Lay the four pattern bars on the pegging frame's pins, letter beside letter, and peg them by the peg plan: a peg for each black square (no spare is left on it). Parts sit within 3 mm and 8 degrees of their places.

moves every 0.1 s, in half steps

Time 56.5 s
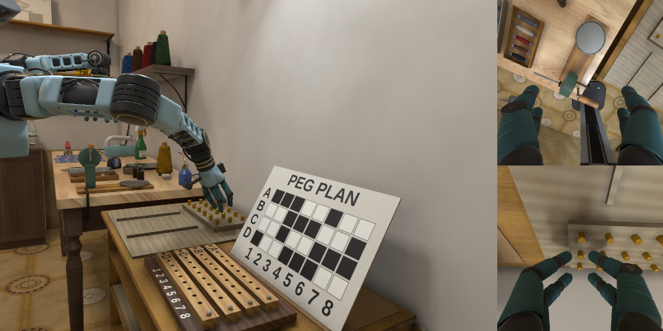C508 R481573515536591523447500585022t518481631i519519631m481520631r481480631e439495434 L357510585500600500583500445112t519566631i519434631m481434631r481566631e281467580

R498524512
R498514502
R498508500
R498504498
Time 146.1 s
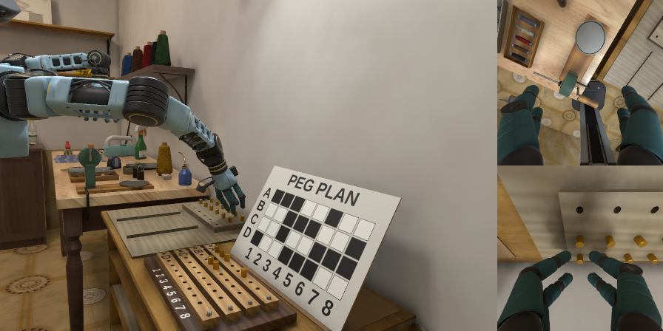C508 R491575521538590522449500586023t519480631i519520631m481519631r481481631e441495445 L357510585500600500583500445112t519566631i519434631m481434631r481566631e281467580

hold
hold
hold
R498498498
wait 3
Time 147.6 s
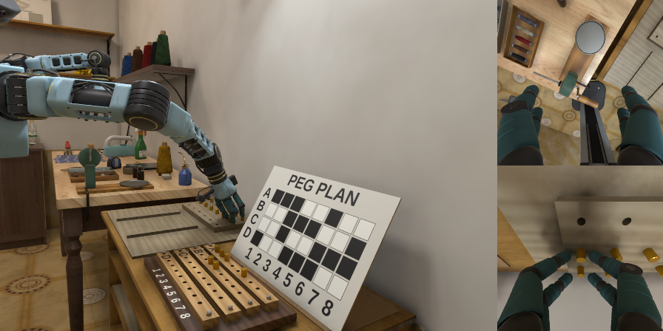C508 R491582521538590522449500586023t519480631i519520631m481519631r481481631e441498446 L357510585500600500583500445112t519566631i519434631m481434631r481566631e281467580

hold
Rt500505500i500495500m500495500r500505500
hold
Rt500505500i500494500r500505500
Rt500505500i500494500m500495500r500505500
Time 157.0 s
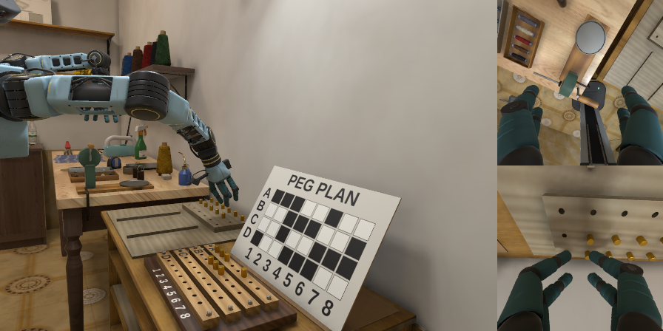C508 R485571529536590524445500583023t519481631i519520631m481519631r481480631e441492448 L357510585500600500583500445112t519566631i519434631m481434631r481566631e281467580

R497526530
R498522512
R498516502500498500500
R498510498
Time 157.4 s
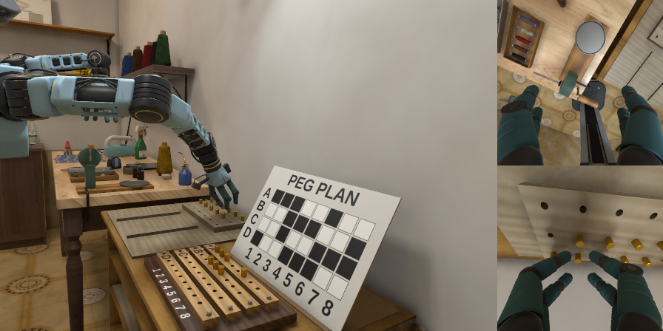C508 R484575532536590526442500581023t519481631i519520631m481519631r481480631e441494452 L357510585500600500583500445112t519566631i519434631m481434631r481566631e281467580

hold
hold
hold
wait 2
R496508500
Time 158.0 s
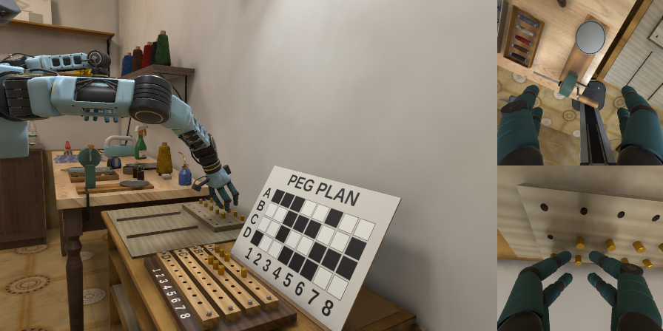C508 R484576532535590525441500581023t519481631i519520631m481519631r481480631e441494453 L357510585500600500583500445112t519566631i519434631m481434631r481566631e281467580

R496520498
R496528498
R496528498
R496522498
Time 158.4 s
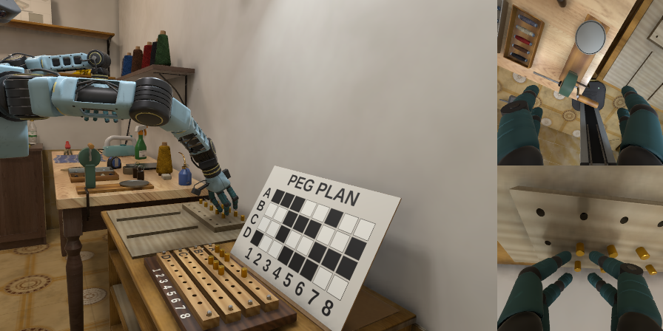C508 R484580532535590525441500581023t519481631i519520631m481519631r481480631e441495454 L357510585500600500583500445112t519566631i519434631m481434631r481566631e281467580

R498516498
hold
hold
hold
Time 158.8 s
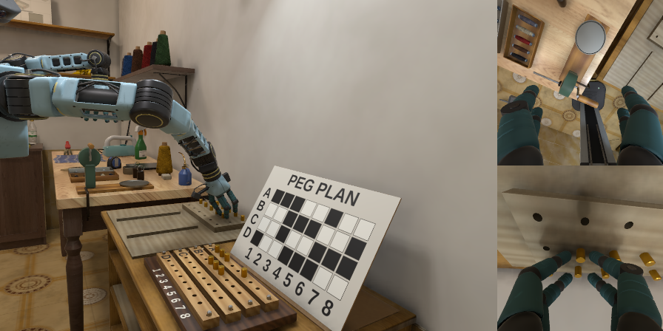C508 R484583532535590525441500581023t519481631i519520631m481519631r481480631e441496455 L357510585500600500583500445112t519566631i519434631m481434631r481566631e281467580

R496498500t500504500i500495500m500495500r500505500
hold
Rt500504500i500495500r500505500
Rt500504500i500495500m500495500r500505500
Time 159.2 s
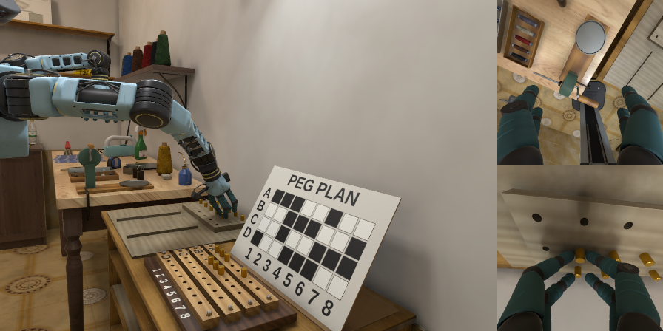C508 R484583532535590525441500581014t519485631i519515631m481515631r481485631e441496455 L357510585500600500583500445112t519566631i519434631m481434631r481566631e281467580

Rt500504500i500495500m500495500r500505500
Rt500504500i500495500r500505500
Rt500501500i500497499m500498499r500502499
Rt500505497i500490495m500492496r500508496
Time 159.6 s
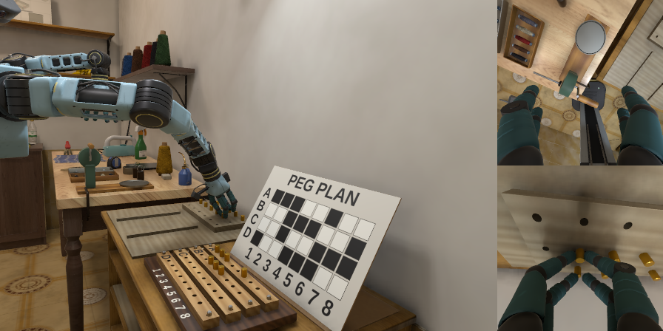C508 R484582532535590525441500581010t519487631i519513631m481510630r481490631e441496455 L357510585500600500583500445112t519566631i519434631m481434631r481566631e281467580

Rt500510495i500483492m500486493r500514493
Rt500512494i500482491m500484492r500516492
hold
Rt500511496i500482492
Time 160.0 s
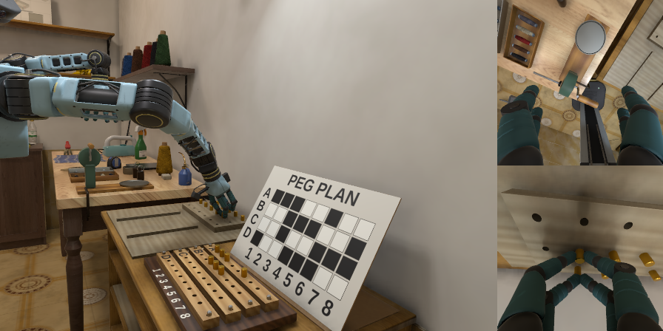C508 R484583532535590525441500581007t519488630i519512630m481506628r481494628e441496455 L357510585500600500583500445112t519566631i519434631m481434631r481566631e281467580

Rm500488494
hold
hold
R498486498
R498472498
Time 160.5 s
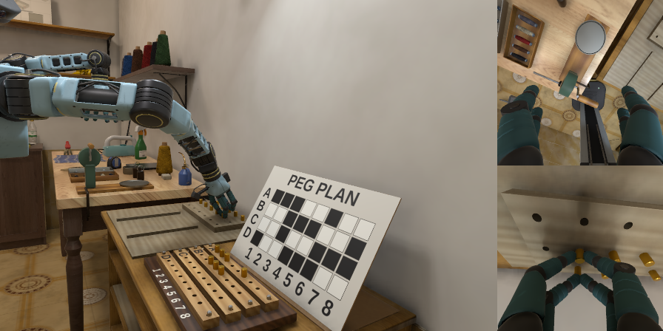C508 R484582532535590525441500581007t519488630i519511631m481506628r481494628e441496454 L357510585500600500583500445112t519566631i519434631m481434631r481566631e281467580

R498452498
R498438494500504500500
R501424470500510500500
R505422440500518500500
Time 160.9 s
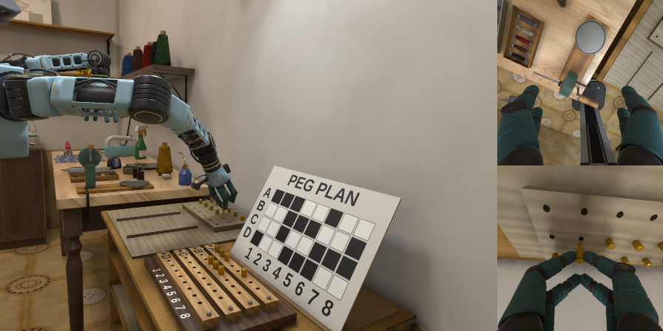C508 R484573531536590525443500582007t519488630i519511631m481506628r481494628e441494450 L357510585500600500583500445112t519566631i519434631m481434631r481566631e281467580

R510438404500526500500
R512460380500530500500
R515480364500532500500
R515492358500530500500
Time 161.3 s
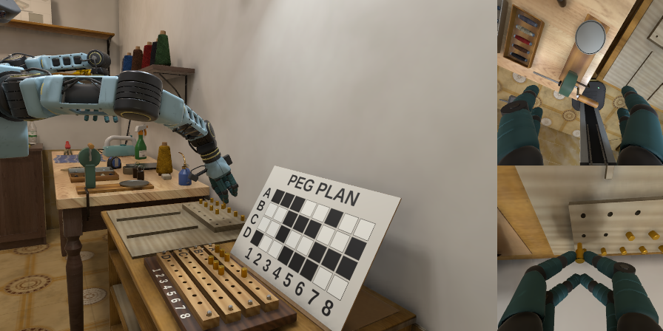C508 R486565513539590520456500590007t519488630i519511631m481506628r481494628e439493434 L357510585500600500583500445112t519566631i519434631m481434631r481566631e281467580

R515498354498532500500
R515498354498530500500
R515498354498532500500
R515498354500532500500e442530415
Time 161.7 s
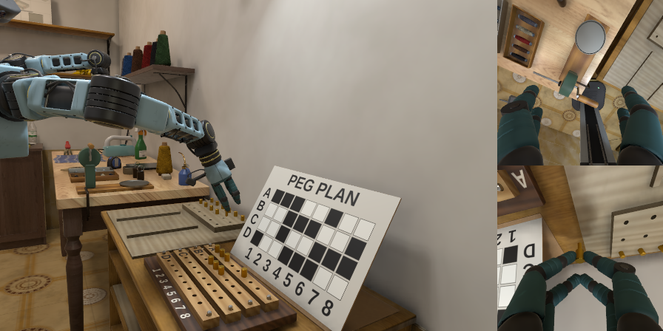C508 R489565489542590513472500596007t519488630i519511631m481506628r481494628e431497416 L357510585500600500583500445112t519566631i519434631m481434631r481566631e281467580

R515500354500532500500e440534423
R515500354498532500500e439534431
R515500356498532500500e439530439
R515500356498530500500e441524447
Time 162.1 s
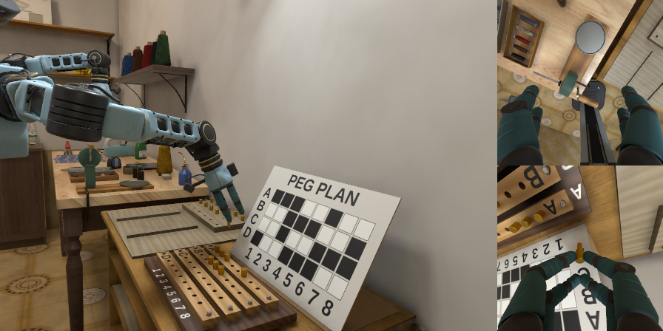C508 R493565465544590505490499599007t519488630i519511631m481506628r481494628e421503404 L357510585500600500583500445112t519566631i519434631m481434631r481566631e281467580

R515500356498530500500e441522453
R515500354498532500500
R517498354498532500500
R515498354500532500500
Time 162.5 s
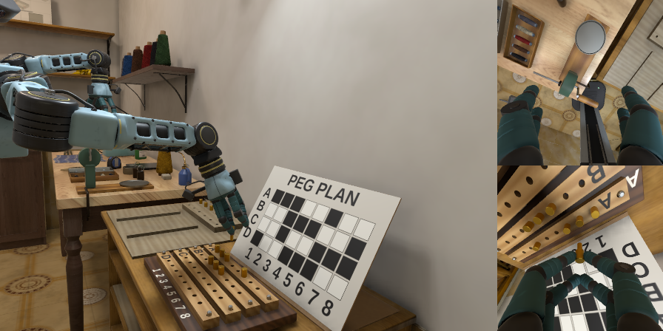C508 R496565441543590497507500600007t519488630i519511631m481506628r481494628e411506396 L357510585500600500583500445112t519566631i519434631m481434631r481566631e281467580

R515498356500530500500
R515500356498530498500e470508483
R515504360498530498500e476512488
R513510368498530498500
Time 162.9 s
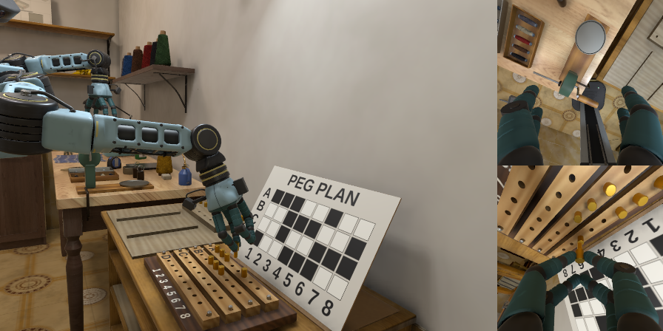C508 R499565417542590490524500597007t519488630i519511631m481506628r481494628e405507393 L356510585500600500583500445112t519566631i519434631m481434631r481566631e281467580

R510520396498526500500
R506528426498520500500
R503528460
R500524482
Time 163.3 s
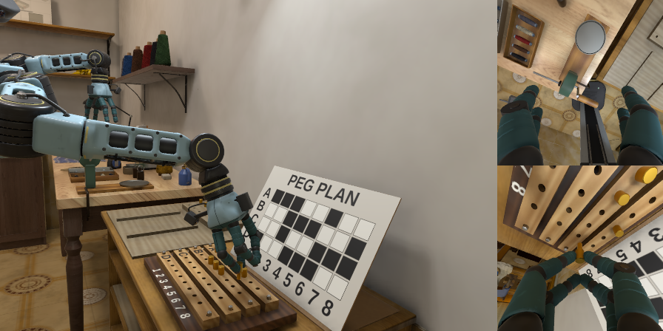C508 R500570403540590484536500593007t519488630i519511631m481506628r481494628e405508393 L357510585500600500583500445112t519566631i519434631m481434631r481566631e281467580

R498518496
R498510500
R498506500
hold
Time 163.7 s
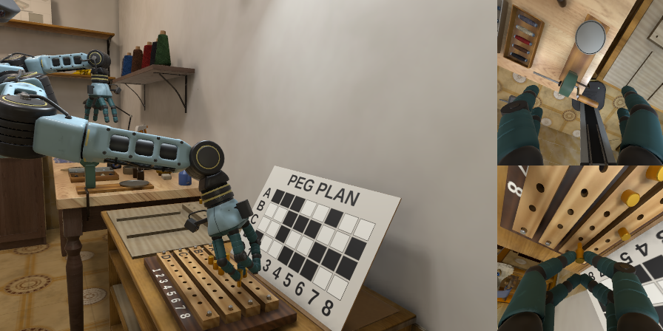C508 R501572402541590484536500593007t519488630i519511631m481506628r481494628e405508393 L357510585500600500583500445112t519566631i519434631m481434631r481566631e281467580

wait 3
R498498500
R498502502
R498506502
R498510502
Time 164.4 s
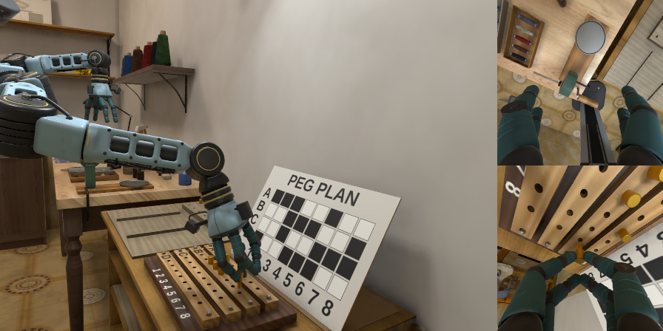C508 R501573402541590484536500593007t519488630i519511631m481506628r481494628e405508393 L357510585500600500583500445112t519566631i519434631m481434631r481566631e281467580

R498512500
R498512500
R498512500
R498512500
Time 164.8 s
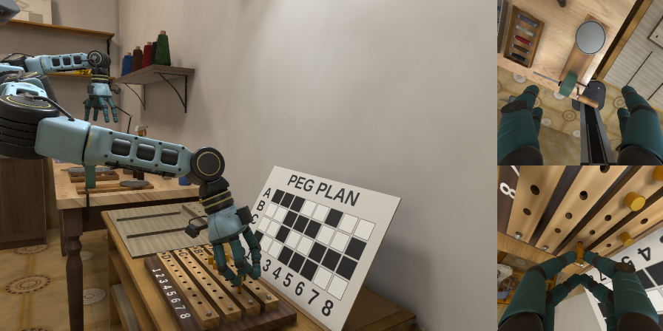C508 R501575402541590484536500593007t519488630i519511631m481506628r481494628e406509393 L357510585500600500583500445112t519566631i519434631m481434631r481566631e281467580

R498512500
R498512500
R498512500
R496512500
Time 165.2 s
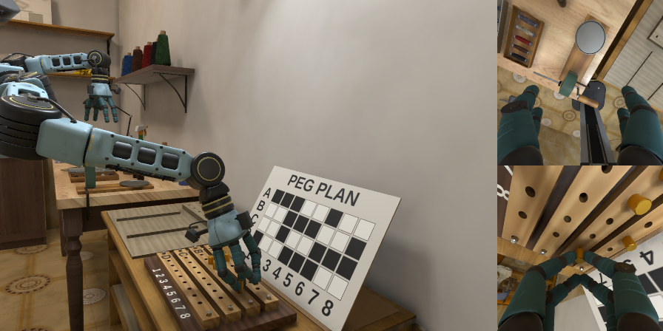C508 R501578402541590484536500593007t519488630i519511631m481506628r481494628e406509394 L357510585500600500583500445112t519566631i519434631m481434631r481566631e281467580

R496510498t500505498i500491496m500494497r500506497
Rt500501500i500501500m500499500r500499500
Rt500498500i500502500m500502500r500498500
Rt500496500i500504500m500504500r500496500
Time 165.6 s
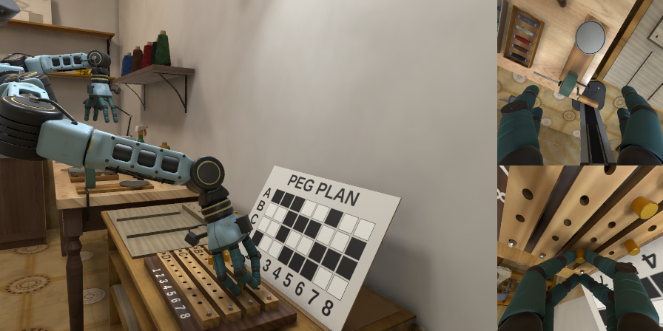C508 R501579402541590484536500593010t519487630i519514631m481507629r481492629e406509394 L357510585500600500583500445112t519566631i519434631m481434631r481566631e281467580

Rt500493500i500506500m500509501r500492501
Ri500506500m500510502r500491502
R498498500i500504500m500509502r500492502
Rr500494501
